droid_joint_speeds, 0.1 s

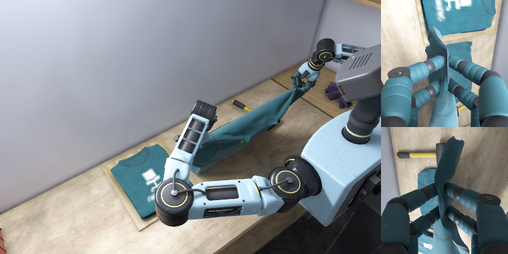R joints 100 80 -91 122 -96 84 37, 458 -322 1248, 32 -1 -95, -94 -10 -31, 0, tips 18 -10 129, 19 6 128, -19 7 128, -19 -7 128. L joints 102 70 -94 125 -97 84 49, 454 252 1240, 30 0 -95, 95 -11 30, 0, tips 18 10 129, 19 -6 128, -19 -7 128, -19 8 129. Torso joints 916. Base. Camera -153 632 2049, 61 -37 -71, -56 -83 -5

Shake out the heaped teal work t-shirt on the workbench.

[0.19, -0.11, 0.19, -0.18, -0.01, -0.02, 0.00, 1.00, 0.000, 0.000, 0.000, 0.000, 0.000, 0.000, 0.000, 0.000, 0.000, 0.000, 0.000, 0.000, 0.26, -0.09, 0.12, -0.18, -0.04, -0.02, -0.02, 1.00, 0.000, 0.000, 0.000, 0.000, 0.000, 0.000, 0.000, 0.000, 0.000, 0.000, 0.000, 0.000, -0.001, 0.000, 0.000, 0.00]
